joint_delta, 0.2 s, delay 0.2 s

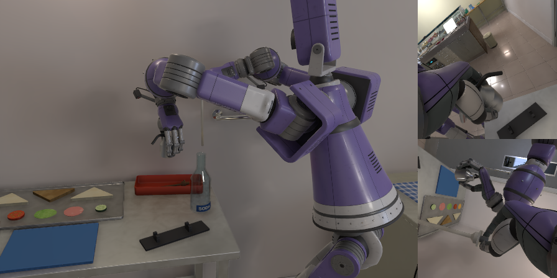R joints 114 13 -69 127 40 -85 -1, 426 122 1260, 89 -4 -46, 4 100 -1, 2, tips 15 34 124, 16 57 125, 7 45 63, -10 43 56. L joints 144 48 -130 97 -62 112 11, 393 321 1102, -1 0 -100, 89 -45 0, 38, tips 15 -20 124, 21 -74 126, 4 -72 125, -13 -67 122. Torso joints 481. Base. Camera -361 1037 1522, 60 -72 -35, -77 -64 2

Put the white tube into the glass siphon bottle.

R484505471517461511528498t502520492i504479491r500499500 L500500500500500500500485t503457482i499527492m500517493r500500500 B500500500
